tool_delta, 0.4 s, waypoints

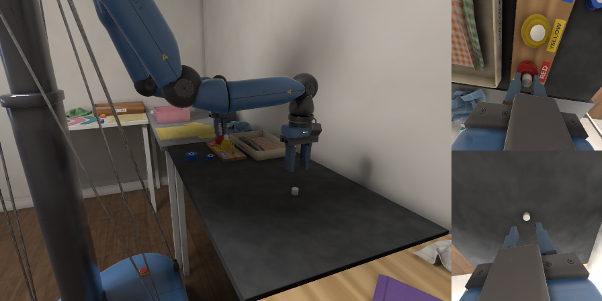R 206 288 703, 0 100 0, 94 0 33, 38. L -31 310 1196, 0 100 0, -94 1 -34, 26. Base. Camera 1151, 0 32 95, 100 1 0

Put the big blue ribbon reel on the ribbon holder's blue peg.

R500500500500500500500 L500501499499500500514 B500500500
